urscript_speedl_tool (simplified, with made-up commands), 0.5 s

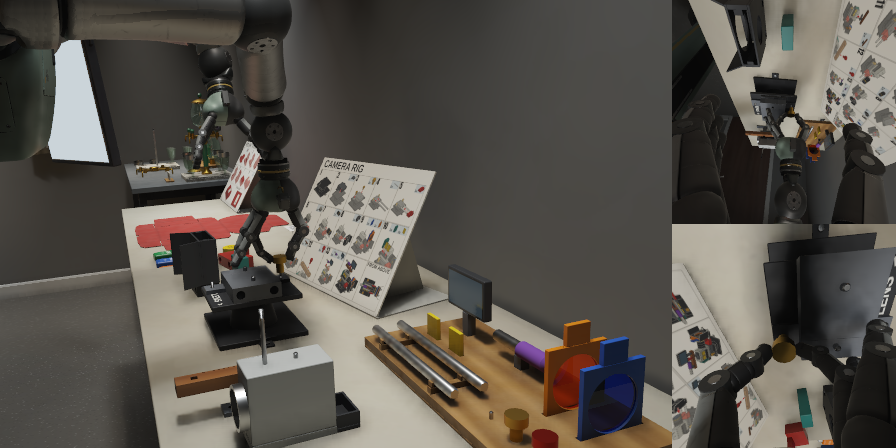R -123 298 1135, -1 100 0, -94 -1 -34, 22, tips 0 -21 145, 23 89 140, 0 19 146, -23 79 145. L -237 127 1346, 16 88 -45, 94 1 35, 126, tips 0 76 145, 23 -74 147, 0 -74 147, -23 -74 147. Base. Camera 406, -1 21 98, 100 5 0

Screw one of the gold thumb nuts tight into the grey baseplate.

right: speedl(in_tool([0.000, 0.000, 0.012, 0.00, 0.00, 0.00]), a=5)
right: rq_move(239)
right: set_thumb([0.000, 0.000, 0.000])
right: set_index([0.000, 0.000, 0.000])
right: set_middle([0.000, 0.000, 0.000])
right: set_ring([0.000, 0.000, 0.000])
left: speedl(in_tool([0.000, 0.000, 0.000, 0.00, 0.00, 0.00]), a=5)
left: rq_move(0)
left: set_thumb([0.000, 0.000, 0.000])
left: set_index([0.000, 0.000, 0.000])
left: set_middle([0.000, 0.000, 0.000])
left: set_ring([0.000, 0.000, 0.000])
set_base([0.000, 0.000, 0.000])
